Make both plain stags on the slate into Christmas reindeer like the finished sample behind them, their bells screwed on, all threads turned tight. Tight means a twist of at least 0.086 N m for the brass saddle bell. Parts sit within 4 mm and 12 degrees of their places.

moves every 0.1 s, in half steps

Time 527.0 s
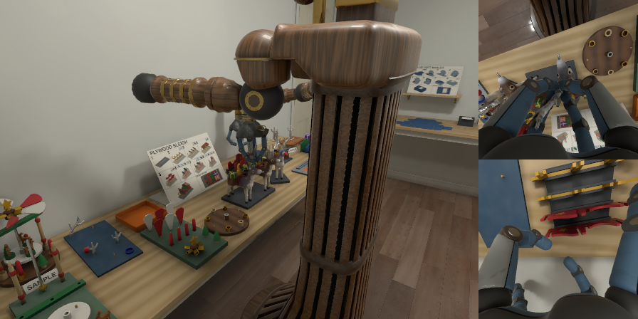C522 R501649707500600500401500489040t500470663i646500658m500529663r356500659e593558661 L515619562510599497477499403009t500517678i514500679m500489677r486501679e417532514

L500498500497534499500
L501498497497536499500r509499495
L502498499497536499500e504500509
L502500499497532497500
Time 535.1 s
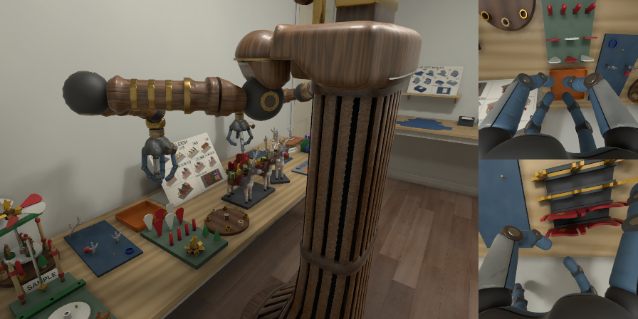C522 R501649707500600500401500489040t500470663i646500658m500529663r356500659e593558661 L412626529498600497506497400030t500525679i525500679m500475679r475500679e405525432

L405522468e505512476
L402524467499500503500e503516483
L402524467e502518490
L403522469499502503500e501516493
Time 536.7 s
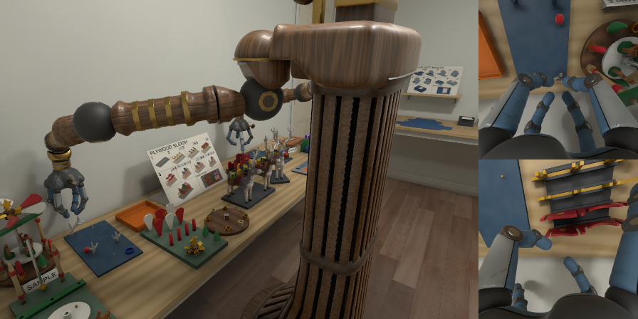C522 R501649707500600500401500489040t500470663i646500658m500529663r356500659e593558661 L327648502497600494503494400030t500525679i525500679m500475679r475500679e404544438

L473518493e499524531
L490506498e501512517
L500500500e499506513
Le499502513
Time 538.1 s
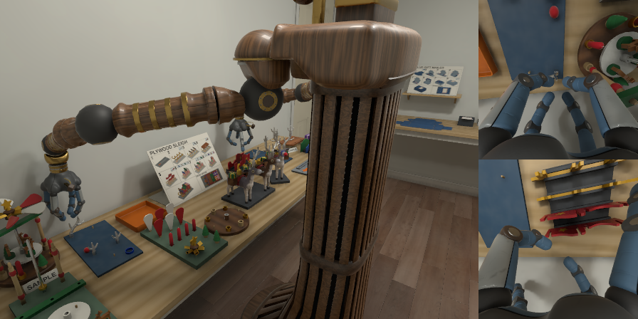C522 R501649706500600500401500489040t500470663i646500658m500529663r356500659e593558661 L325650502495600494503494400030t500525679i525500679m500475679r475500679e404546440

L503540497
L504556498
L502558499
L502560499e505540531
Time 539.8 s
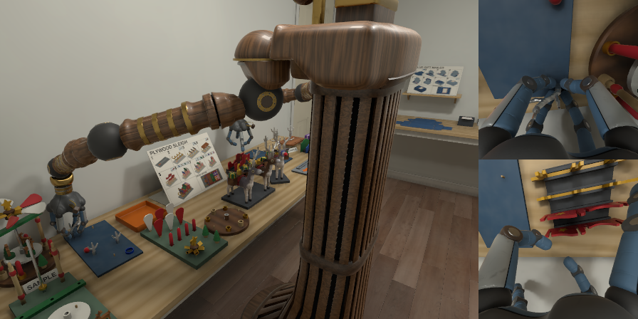C522 R501649707500600500401500489040t500470663i646500658m500529663r356500659e594558661 L325672502495600494503494400018t500519679i520500679m500481679r480500679e405560447

Lt500495500i494500500m500506500r505500500
Lt500499499i499500499m500501499r505500500
Lt500500499m500500499r505500500
L502500499t500495498i493500497m500507497r504500498
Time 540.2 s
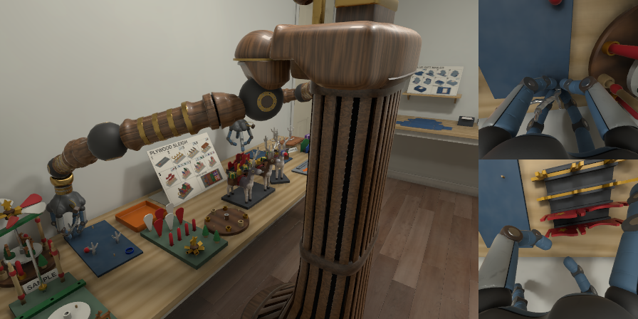C522 R501649707500600500401500489040t500470663i646500658m500529663r356500659e594558661 L325672502495600494503494400015t500518679i518500680m500483680r484500680e405560447

Lt500491497i488500495m500512495r507500495
Lt500493497i490500496m500509496r505500496
Lr506500496
Lm501508496
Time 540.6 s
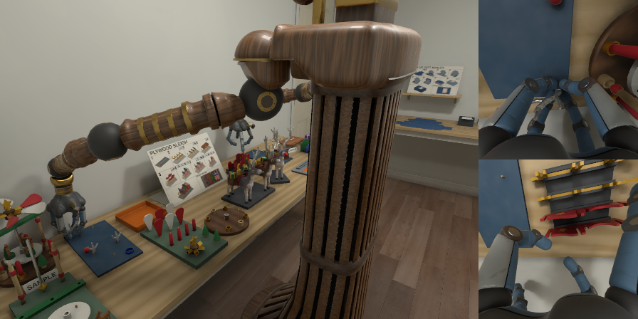C522 R501649706500600500401500489040t500470663i646500658m500529663r356500659e593558661 L325672502495600494503494400012t500516680i516500680m499485680r484500679e405560447

hold
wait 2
L502480499t500493497m501509496
L502460499i491500495r507500496
L501436497
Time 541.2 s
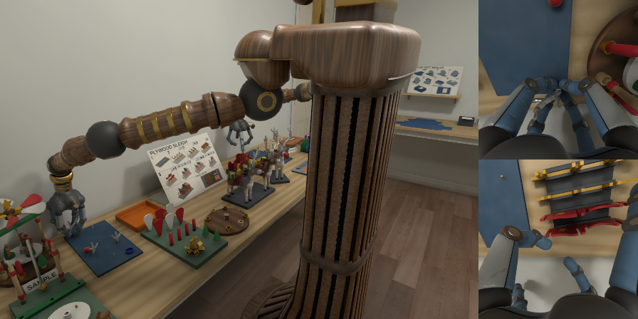C522 R501649707500600500401500489040t500470663i646500658m500529663r356500659e593558661 L324668502495600494503494400012t500516680i516500680m500485680r484500679e405558446

L503420497502500499500t500493496i490500495m501510495r508500496e493454485
L503402497m501511494e493444484
L503394497t500492496i489501495e495444485
L503392497i489501494e494442492
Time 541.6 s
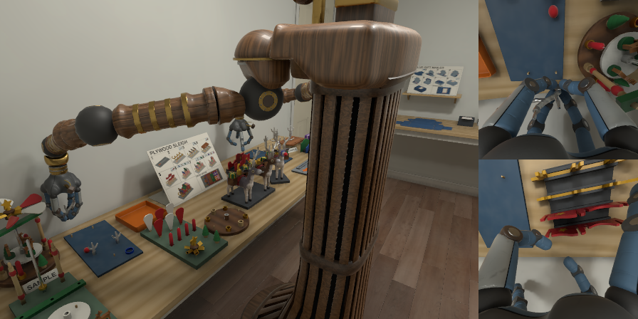C522 R501649706500600500401500489040t500470663i646500658m500529663r356500659e594558661 L325648501495600495503495400011t500516679i516500680m500485680r484500678e404545439

L502392499
L502390499m502511494
L506392499e501448497
L519396503499508498500e501444497
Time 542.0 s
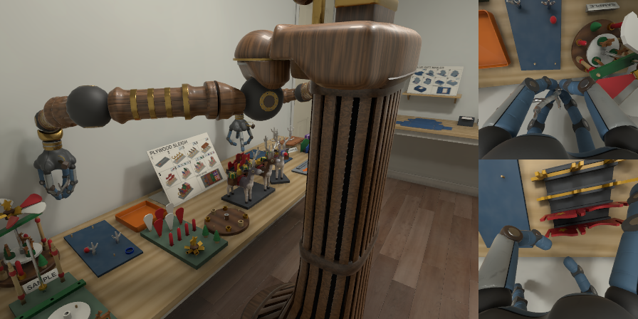C522 R501649706500600500401500489040t500470663i646500658m500529663r356500659e593558661 L325624501495600495503495400011t500516680i516500680m500485680r484500679e404532434

L536404508499518498500e504446489
L564428515499530498500e509454476
L587454522500540496500e511468471
L600478527500546496500e507484477
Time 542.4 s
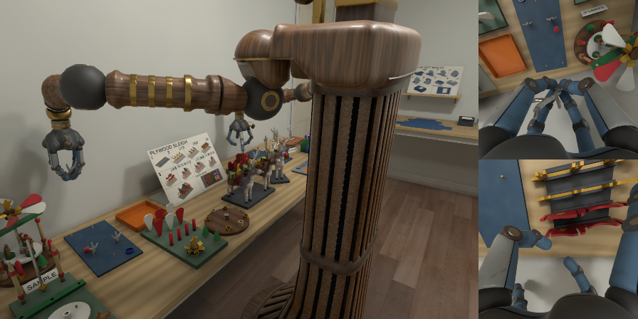C522 R501649706500600500401500489040t500470663i646500658m500529663r356500659e593558661 L338608505495600496481495402011t500516680i516500680m500485680r484500679e407520427

L603492528498548496500e508488479
L605500529498548496500e506494484
L606500531499548494500e504498489
L605500529499550494500r508501495e502500495
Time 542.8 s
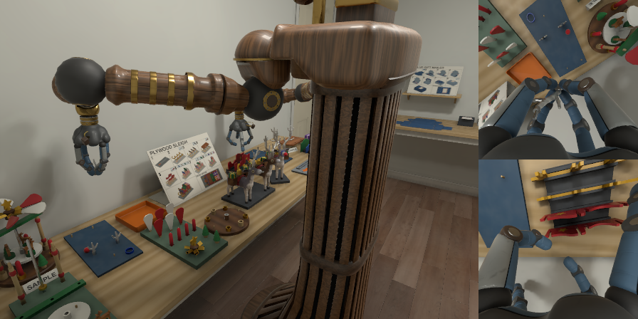C522 R501649706500600500401500489040t500470663i646500658m500529663r356500659e593558661 L361607512495600496448494415011t500516680i516500680m500485680r484500679e409517421

L605500529500550496500
L605502529500550496500e498500505
L605500529499550494500e496500511
L605500529500548496500e495502513
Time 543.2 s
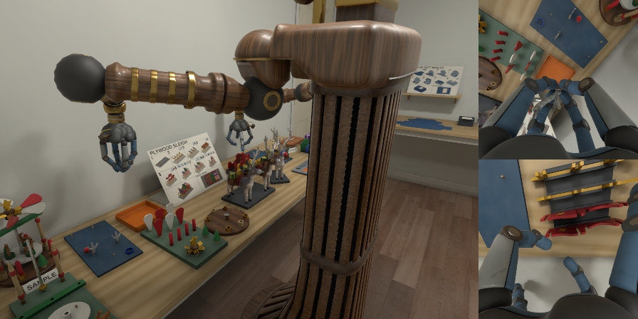C522 R501649707500600500401500489040t500470663i646500658m500529663r356500659e593558661 L383607518496600497419495441011t500516680i516500680m500485680r484500678e410515420

L603500530500548496500e493504519
L603500530500548496500e491504524
L605500529501548497500e490506531
L604500528499550498500e488506536
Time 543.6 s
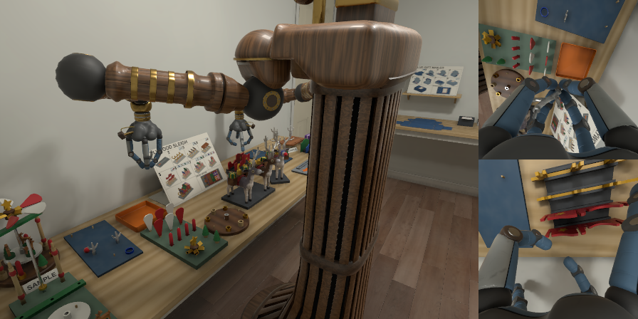C522 R501649707500600500401500489040t500470663i646500658m500529663r356500659e593558661 L403607525497600498405496470011t500516680i516500680m500485680r484500678e408515424

L604498528498550496500e487504543
L604498528500548496500e487504545
L603498528501548497500e487506554
L603500528501548497500e487508563
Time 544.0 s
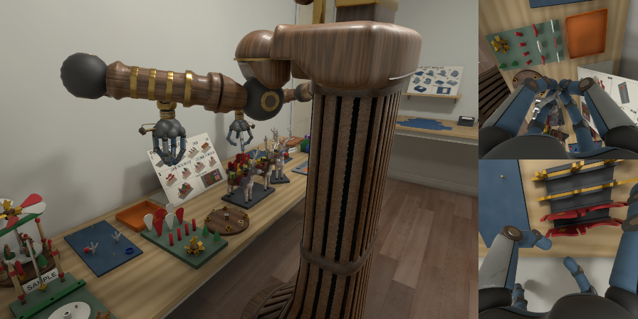C522 R501649707500600500401500489040t500470663i646500658m500529663r356500659e593558661 L426607531497600499400497507011t500516680i516500680m500485680r484500678e406515434

L603500528500548496500e486508567
L603500528501548497500e488506571
L602498527501548497500r507501496
L604498526501548497500
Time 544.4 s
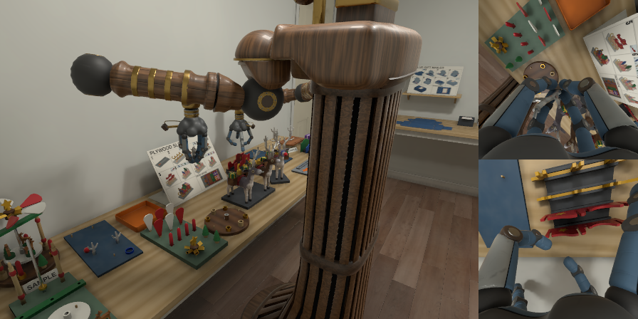C522 R501649707500600500401500489040t500470663i646500658m500529663r356500659e593558661 L449608538498600500410498544011t500516680i516500680m500485680r484500678e403516450

L604498528501548497500
L603500528502548499500e501508600
L603500528502548499500e508504606
L604498526501548497500e515508607
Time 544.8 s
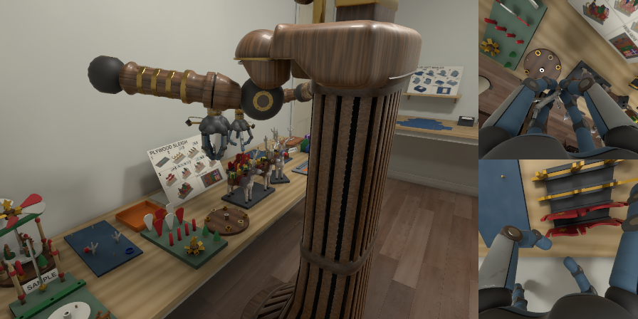C522 R501649707500600500401500489040t500470663i646500658m500529663r356500659e593558661 L475607546498600501436498577011t500516680i516500680m500485680r484500678e404517473

L604498526501548497500e523510610
L602498527502548499500
L599502526502548499500
L594512524501544497500
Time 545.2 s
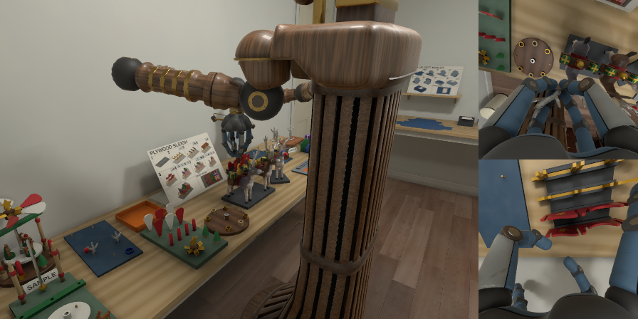C522 R501649707500600500401500489040t500470663i646500658m500529663r356500659e593558661 L498608552499600502468498595011t500516680i516500680m500485680r484500678e411519499

L580524521501538497500e539522588
L549536511502524499500
L521542502502510499500
L505528498
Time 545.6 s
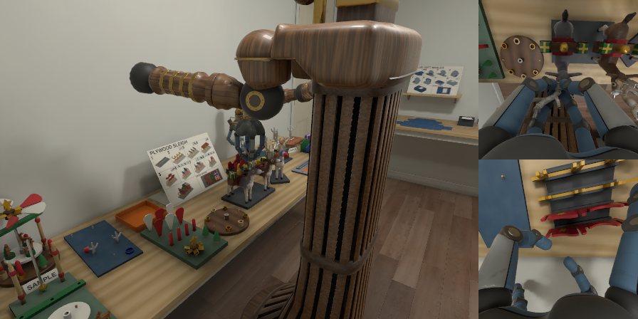C522 R502649707500600500401500489040t500470663i646500658m500529663r356500659e593558661 L510615556500600502487498599011t500516680i516500680m500485680r484500678e417524513

hold
Lt500491495r507501497
hold
L501500497
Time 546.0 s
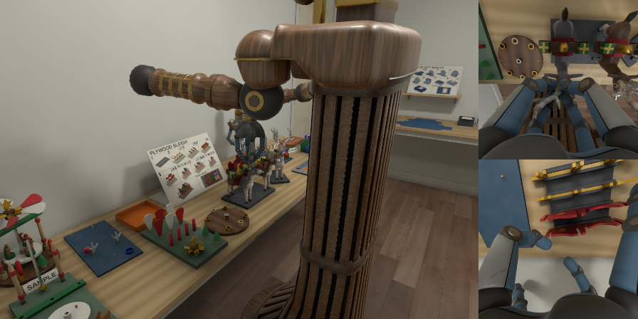C522 R501649707500600500401500489040t500470663i646500658m500529663r356500659e593558661 L510616556500600503487497599011t500516680i516500679m500485680r484500678e417525513

hold
hold
hold
hold
L498500495
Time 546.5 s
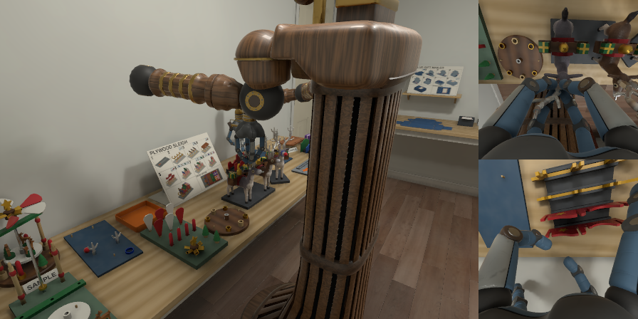C522 R501649707500600500401500489040t500470663i646500658m500529663r356500659e593558661 L510617556500600503487497599011t500516679i516500679m500485680r484500679e417525513

hold
hold
hold
L503500497500502500500
L505502496497502499500
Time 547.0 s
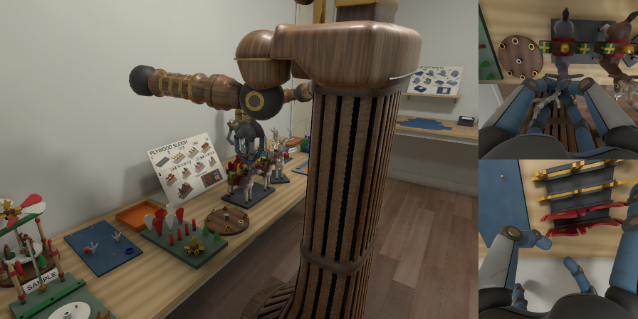C522 R501649707500600500401500489040t500470663i646500658m500529663r356500659e593558661 L509617556500600503488497599011t500516679i516500679m500485680r484500679e417525512

L505504496
L501506497
L501506497
L500504496
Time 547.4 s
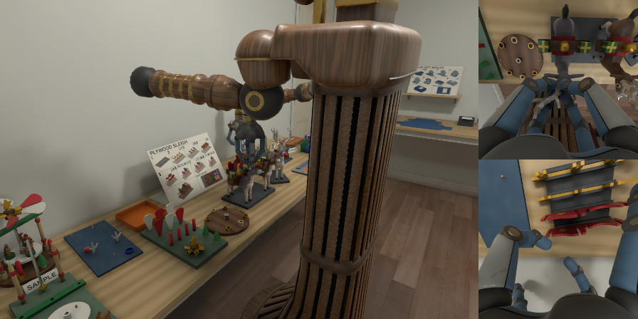C522 R501649707500600500401500489040t500470663i646500658m500529663r356500659e593558661 L510618556501600501488499599011t500516679i516500679m500485680r484500679e417526513

L501504497
L501504497
L501502497
L498502496
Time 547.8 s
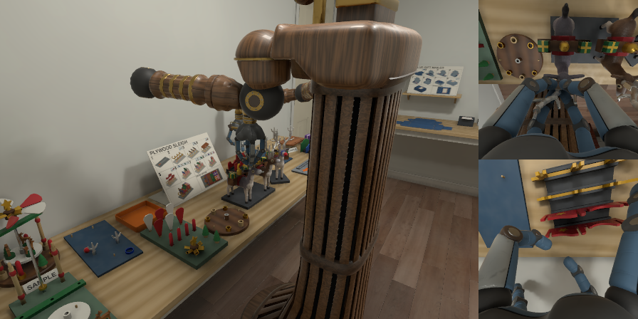C522 R501649707500600500401500489040t500470663i646500658m500529663r356500659e593558661 L510619556501600501488499599011t500516679i516500679m500485680r484500679e417527513

L498504496
L500506496
L500506496
L500506496
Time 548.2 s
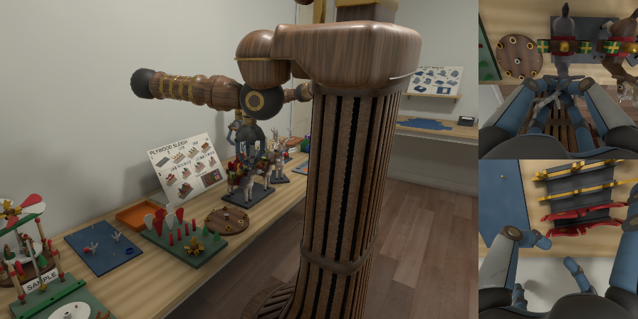C522 R501649707500600500401500489040t500470663i646500658m500529663r356500659e593558661 L510620556501600501488499599011t500516680i516500679m500485680r484500679e417528513

L500506496
L500506496
L500504496
hold
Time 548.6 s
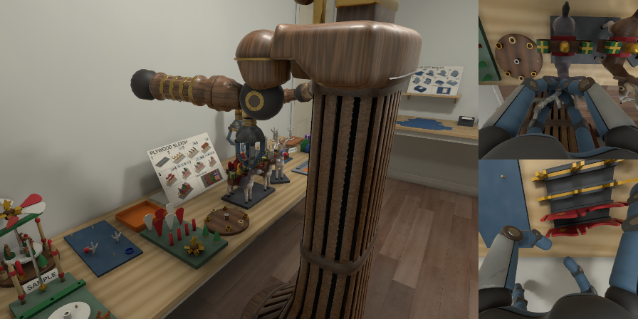C522 R501649707500600500401500489040t500470663i646500658m500529663r356500659e593558661 L510621556501600501488499599011t500516680i516501679m500485679r484500679e417529513

hold
Lt500493496i492500496m502508496r505500497
Lt500498499i497500499m501503499r502500499
Lt500501500i501500500m500499500r499500500
Lt500501500i501500500m500499500r499500500
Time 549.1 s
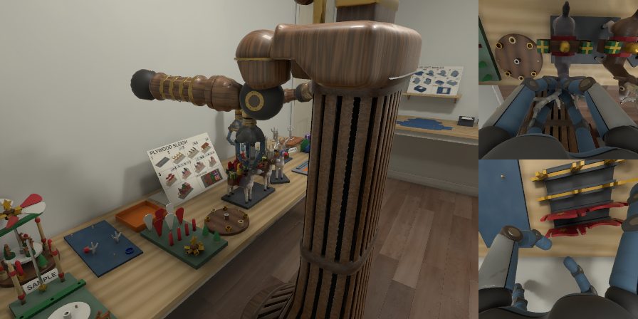C522 R501649707500600500401500489040t500470663i646500658m500529663r356500659e593558661 L510622556501600501488499599014t500518680i517501680m500484680r483500679e417529513

Lt500501500i502500500m500498500r498500500
Lt500502500i502500500m500497500r498500500
Lt500505499i505500499m500493499r494500499
Lt500510499i509500499m500490499r491500500
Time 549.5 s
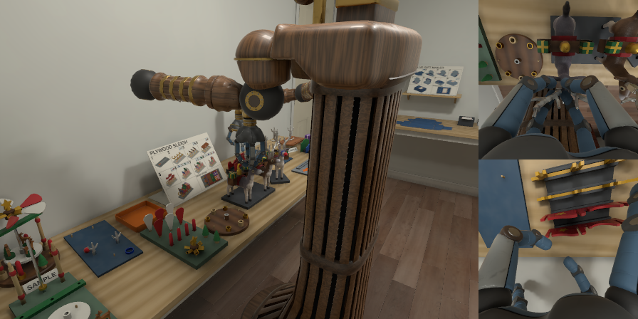C522 R501649707500600500401500489040t500470663i646500658m500529663r356500659e593558661 L510622555501600501488499599022t500522680i520501679m500480679r479500678e417529513

Lt500507499r493500500
Lt500503500i505499500
hold
hold
L501494497
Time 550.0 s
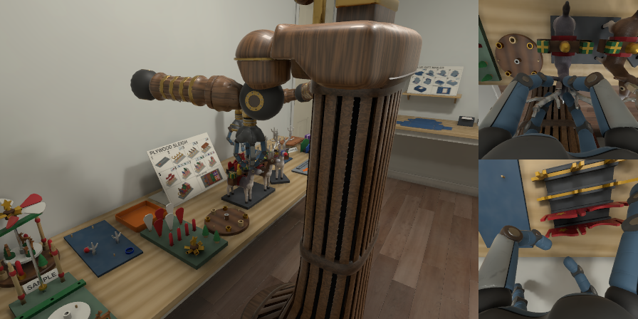C522 R501649707500600500401500489040t500470663i646500658m500529663r356500659e593558661 L510622555501600501488499599034t500527679i526500679m500473679r474500679e417529513

L501474497
L499450498
L496424495500498500500e494450483
L490408492500494500500e495436474
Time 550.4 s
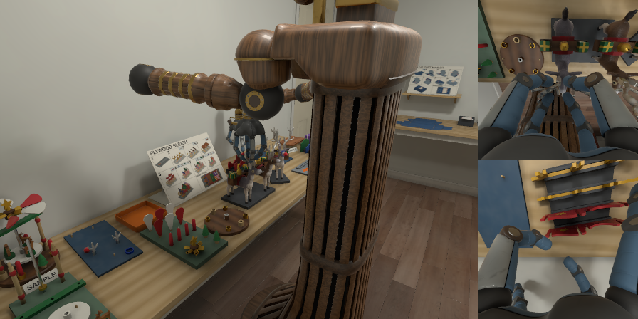C522 R501649707500600500401500489040t500470663i646500658m500529663r356500659e593558661 L510611555501600502487499599034t500527679i526500679m500473679r473500679e416522512

L470408483500480500500
L447420469500464500500
L422448458499450498500e462466390
L408474451497440499500e460480376
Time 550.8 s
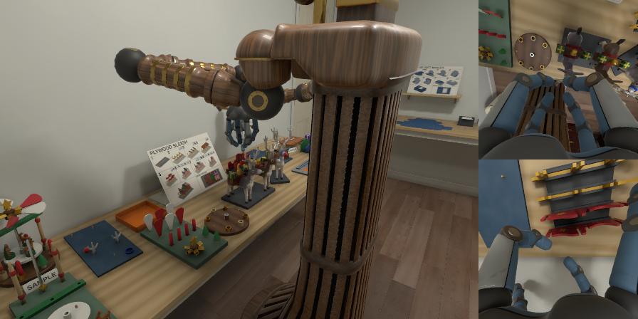C522 R501649707500600500401500489040t500470663i646500658m500529663r356500659e593558661 L499595550500600502463498593034t500527679i526500679m500473679r473500679e410511494

L403490449497436499500e465490369
L403498449498436501500e473492367
L403500449498436501500e483498369
L403500449498436501500e493496372
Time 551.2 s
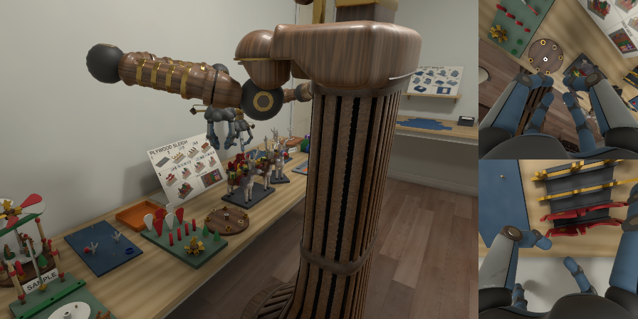C522 R501649707500600500401500489040t500470663i646500658m500529663r356500659e593558661 L477594539501600501424500564034t500527679i526500679m500473679r473500679e405509464

L403498449498436501500e501496375
L403498449498436501500e509496384
L403500449500436500500e517494387
L403500449500436500500e522494394
